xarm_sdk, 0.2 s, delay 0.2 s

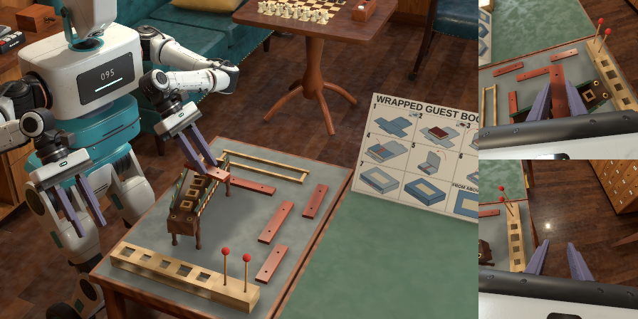R 533 -391 252, 61 -6 -79, -9 -100 0, 42. L 531 -7 208, 62 7 -78, 10 -99 -1, 33. Base. Camera 1513 -1022 1196, -54 63 -57, 76 64 -1
right.set_servo_cartesian([533.2, -391.3, 252.2, 179.7, -37.8, -5.1])
right.set_gripper_position(276)
left.set_servo_cartesian([531.4, -6.9, 207.6, -179.6, -38.7, 5.6])
left.set_gripper_position(216)
base.move(0.0, 0.0, 0.0)

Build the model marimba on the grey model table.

right.set_servo_cartesian([533.1, -391.3, 252.4, 179.8, -37.8, -5.1])
left.set_servo_cartesian([529.6, -68.4, 202.9, -180.0, -38.9, 21.1])
left.set_gripper_position(151)
